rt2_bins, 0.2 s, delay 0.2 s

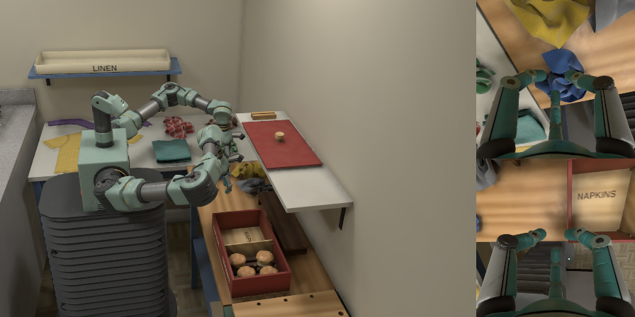R 450 -143 188, 23 9 -97, -54 -82 -21, 35, tips 0 -26 146, 21 12 146, -22 13 146. L 533 259 90, 3 0 -100, 23 -97 1, 36, tips 0 26 147, 23 -13 146, -22 -13 146. Base. Camera 127 -1621 1156, 22 85 -49, 97 -22 4

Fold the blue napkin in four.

0 127 131 128 128 128 128 191 128 128 128 128 128 128 128 128 128 129 128 125 127 129 129 191 128 128 128 128 128 128 128 128 128 128 128 128
